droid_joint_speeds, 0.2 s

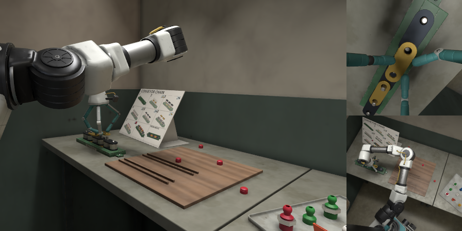R joints -40 120 42 104 -79 78 103, 513 -341 50, 4 -10 -99, -35 93 -10, 30, tips 0 -23 167, 17 12 166, -18 12 166. Torso joints 257. Base. Camera -530 -242 285, 92 -37 -13, -37 -93 2

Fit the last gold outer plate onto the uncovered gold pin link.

[-0.05, -0.01, -0.03, 0.00, -0.04, -0.07, 0.01, 0.91, 0.000, 0.000, 0.000, 0.000, 0.000, 0.000, 0.000, 0.000, 0.000, 0.000, 0.000, 0.000, 0.00]
